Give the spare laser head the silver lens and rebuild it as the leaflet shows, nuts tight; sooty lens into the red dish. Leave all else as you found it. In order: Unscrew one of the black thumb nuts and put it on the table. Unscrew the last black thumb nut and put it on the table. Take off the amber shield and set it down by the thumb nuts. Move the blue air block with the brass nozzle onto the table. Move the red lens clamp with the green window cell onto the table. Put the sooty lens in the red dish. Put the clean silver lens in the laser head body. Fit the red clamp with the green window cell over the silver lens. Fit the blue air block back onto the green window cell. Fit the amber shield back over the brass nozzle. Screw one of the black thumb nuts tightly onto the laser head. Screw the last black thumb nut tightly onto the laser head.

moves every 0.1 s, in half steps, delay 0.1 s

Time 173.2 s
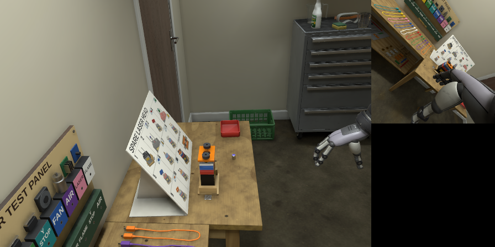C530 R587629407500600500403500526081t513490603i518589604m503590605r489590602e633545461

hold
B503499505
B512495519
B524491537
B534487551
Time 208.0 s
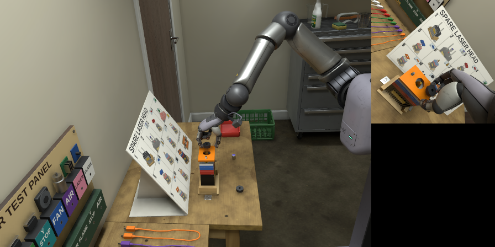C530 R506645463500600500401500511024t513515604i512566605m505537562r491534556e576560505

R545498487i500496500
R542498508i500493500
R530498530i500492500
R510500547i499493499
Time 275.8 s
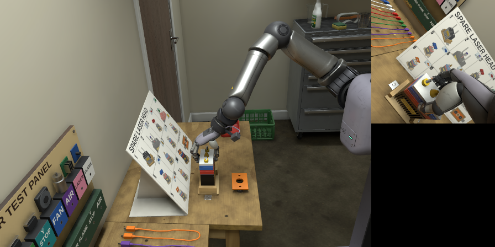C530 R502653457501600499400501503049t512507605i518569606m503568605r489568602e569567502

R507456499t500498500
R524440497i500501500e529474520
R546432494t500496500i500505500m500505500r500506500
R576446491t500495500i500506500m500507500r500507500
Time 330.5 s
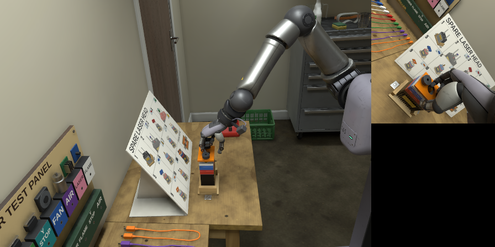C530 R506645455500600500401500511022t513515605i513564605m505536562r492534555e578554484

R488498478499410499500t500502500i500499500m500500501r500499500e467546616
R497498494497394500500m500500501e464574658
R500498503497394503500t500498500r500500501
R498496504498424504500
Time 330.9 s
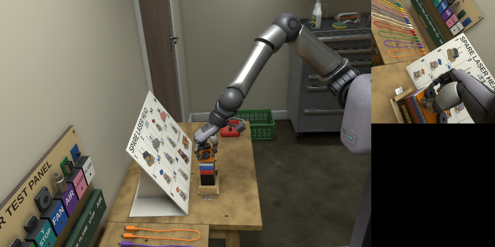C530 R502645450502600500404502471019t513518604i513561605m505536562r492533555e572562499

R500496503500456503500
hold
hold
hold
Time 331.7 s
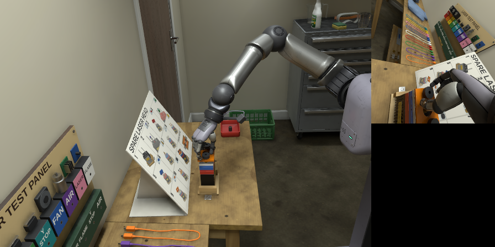C530 R502645450500600500420500440019t513517604i513562605m505536563r492534556e569573513

Rt500504500i500495500
Rt500503500
Rt500498500i500495500
Rt500502499i500497499
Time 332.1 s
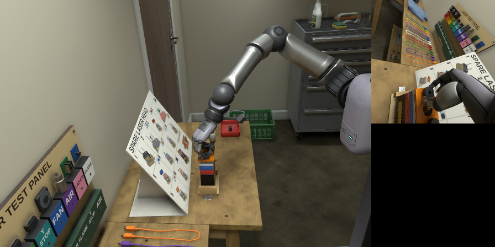C530 R502645450500600500420500440013t513521604i513556606m505536563r492534556e569573513

Rt501509498i501492498m500500498r500500498
Rt501515496i502487495m500500497
R501498499t501515496i502486495r500500497
R500498497500512500500t501515496i502485495m500500497
R502498496500538500500m500500497r500500498e513454451
R503498497500562500500i502486496r500500498
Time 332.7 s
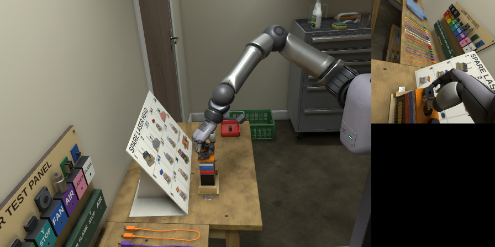C530 R502645450500600500418500443010t513523604i513554605m505536559r492534553e569572512

R501498499501578501500m500500497r500500498e525424389
R501498499501582501500
R500498500501584501500t504514496m500500497r500500498
R500498500501584501500
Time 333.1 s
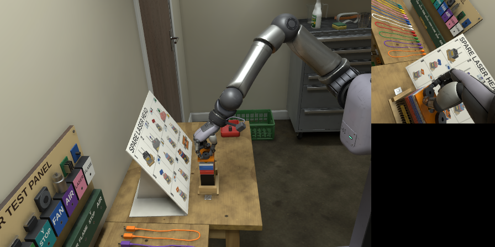C530 R502645450501600500402501483010t510523604i514554605m505536556r492534551e573561497

R500498500501586501500
R501498499499584501500t505515496m500501499r500501498
R501498499499584501500e497512433
R501498499500584500500
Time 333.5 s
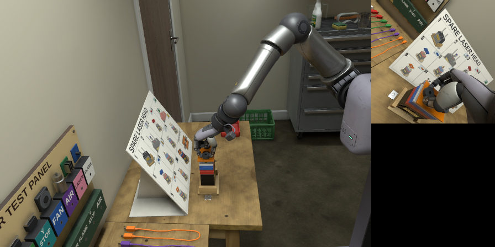C530 R502645450500600500405500531010t510523604i514554605m505537554r492534548e575557480

R501498499500584500500t507515496m500501499r500501499
R503498497500584500500
R504498499500582500500e480536454
R503498497501574499500
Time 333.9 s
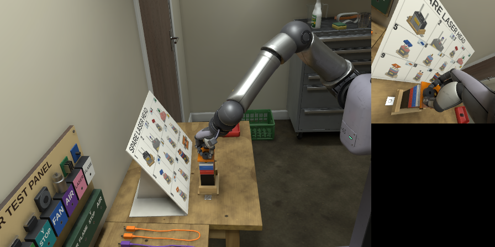C530 R501645450500600500431500572010t510523604i514554605m505538553r492536547e573561471

R503498497501558499500
R503498497501542499500t509515496r500501500
R504498499500532500500
R504498499500528500500
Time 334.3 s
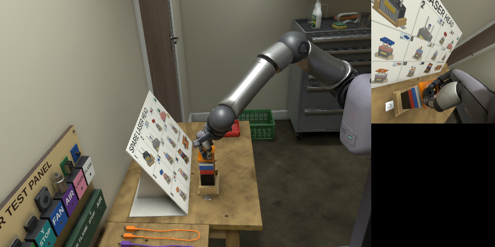C530 R501645450501600500458500591010t509523604i514554605m505538552r492536547e570567465

R504498499500528500500e486520496
R503498497500524500500
R501498499500494500500t510515495i500486495
hold
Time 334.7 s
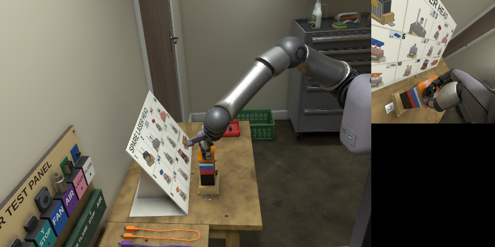C530 R501645450501600500472500596010t509523604i514555605m505538552r492537547e568570464

Rt511515496
hold
hold
R504496499t506509498i501492498
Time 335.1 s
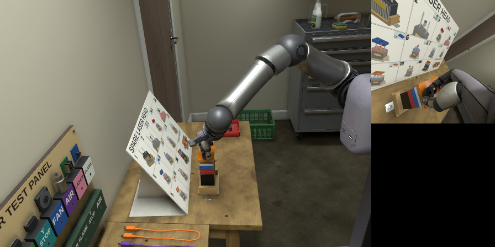C530 R501645450501600500465500594011t511523604i513555605m505538552r492537547e568569464

Rt501502500i500499500
R504494499t500499500i500501500e498500507
R503492500t500498500i500502500e497500511
R503490500t500496500i500503500e497500511
R501484499t500494500i500505500m500500502r500499501
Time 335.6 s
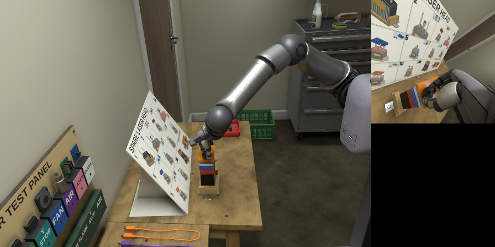C530 R502644450501600500465500594014t511521604i513558606m505538552r492537547e568569465

R501472499t501495500i500505500m500499505r500499504
R506456497t502497500i500503500r500499504
R524436497t502491500i500509500m500500505r500499505
R547420496t501487500i500513500m500500505r500499504
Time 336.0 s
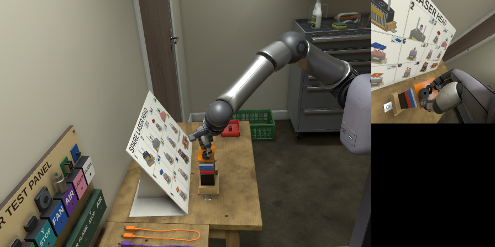C530 R502639450500600500465500594022t512516604i513563606m505537557r492535551e569567466

R571416493r500499504
R583420490m500499503e564434521
R577438490
R561456493
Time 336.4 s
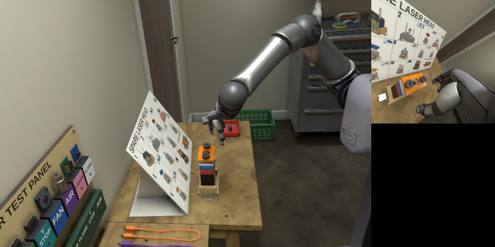C530 R513626449500600500465500594039t512504604i513575606m505537562r492534555e578557468

R539476495
hold
hold
hold
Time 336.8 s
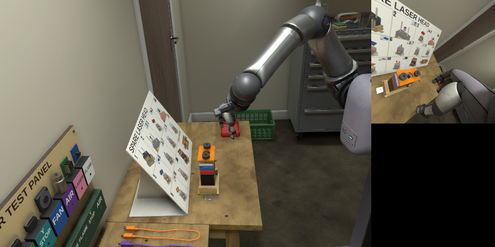C530 R519622448500600500465500594040t512504604i513575606m505536562r492534555e584552470

hold
hold
hold
hold
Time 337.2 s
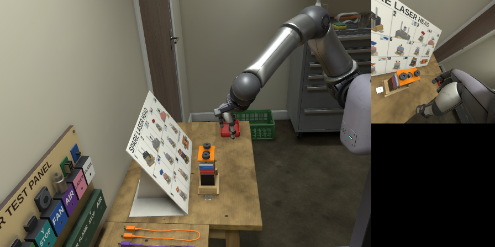C530 R519622448501600500465500594040t512504604i513575606m505536562r492534555e584552470

hold
hold
hold
hold
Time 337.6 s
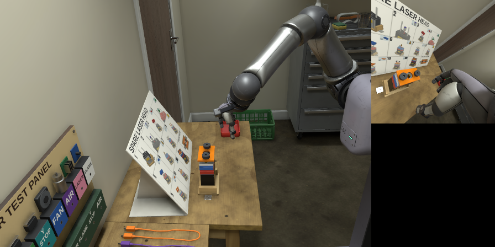C530 R519622448501600500465500594040t512504604i513575606m505536562r492534555e584552470

done
